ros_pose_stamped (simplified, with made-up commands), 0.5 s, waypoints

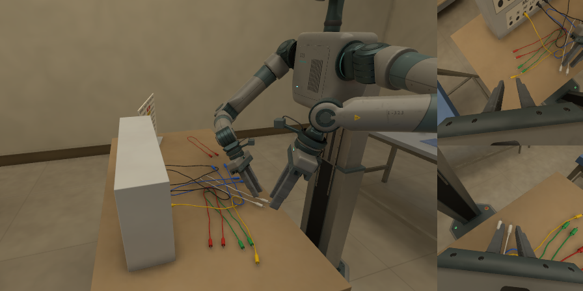R 392 123 65, -39 42 -82, 74 68 0, 30. L 496 412 245, 30 -18 -94, -50 -86 1, 34. Base. Camera 826 902 646, -30 -87 -40, -95 32 1
right_pose: {position: {x: 0.3919, y: 0.1232, z: 0.0650}, orientation: {x: -0.383, y: -0.874, z: -0.119, w: 0.274}}
right_gripper: {position: 0.0297}
left_pose: {position: {x: 0.4959, y: 0.4122, z: 0.2454}, orientation: {x: 0.950, y: -0.257, z: 0.169, w: 0.050}}
left_gripper: {position: 0.0337}
base: {forward: 0.0000, left: 0.0000, turn_left: 0.000}

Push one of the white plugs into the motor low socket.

right_pose: {position: {x: 0.3857, y: 0.1313, z: 0.0160}, orientation: {x: -0.434, y: -0.850, z: -0.137, w: 0.265}}
left_pose: {position: {x: 0.4957, y: 0.4119, z: 0.2453}, orientation: {x: 0.950, y: -0.257, z: 0.169, w: 0.050}}
base: {forward: 0.0000, left: 0.0002, turn_left: 0.000}
